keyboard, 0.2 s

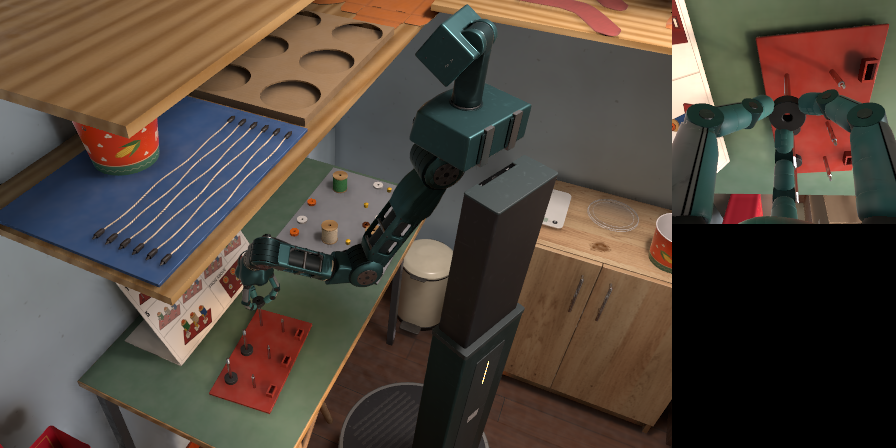R -202 1225 1080, 0 100 0, 58 0 -81, 27, tips 0 -19 152, 20 12 152, -19 11 152. Base. Camera 2223, 1 66 75, 100 -1 0

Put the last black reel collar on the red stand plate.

> d1 f6 x15
